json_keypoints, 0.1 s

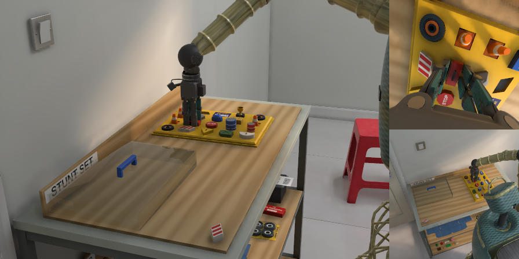R 809 -244 844, 0 0 -100, -6 -100 0, 30. Camera 295 1398 1512, 27 -88 -38, -96 -28 -3
{"arm": {"points": [808.1, -244.3, 963.8, 810.1, -218.9, 843.9, 807.0, -269.1, 843.8]}}

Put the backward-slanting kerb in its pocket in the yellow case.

{"arm": {"points": [806.9, -242.4, 991.4, 809.0, -217.0, 871.4, 805.9, -267.1, 871.3]}}
